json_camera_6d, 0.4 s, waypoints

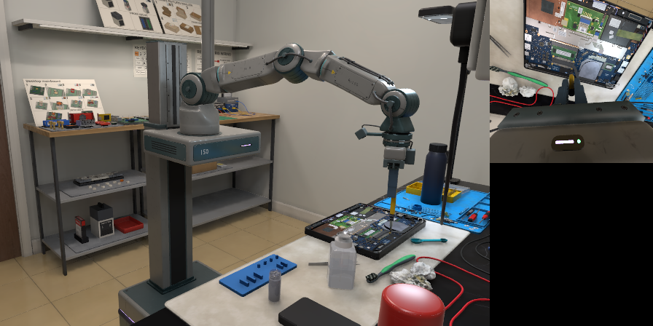R 376 73 955, 0 98 21, 41 -19 89, 10. Base. Camera 409, 2 -97 -23
{"arm": {"position": [0.376, 0.073, 0.955], "rotation": [-0.911, -0.090, 0.401, 0.411, -0.192, 0.891], "gripper": 0.010}, "base": [0.000, 0.000, 0.000]}

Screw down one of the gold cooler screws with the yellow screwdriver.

{"arm": {"position": [0.379, 0.075, 0.959], "rotation": [-0.254, -0.213, 0.944, 0.967, -0.048, 0.249], "gripper": 0.000}, "base": [0.000, 0.000, 0.000]}
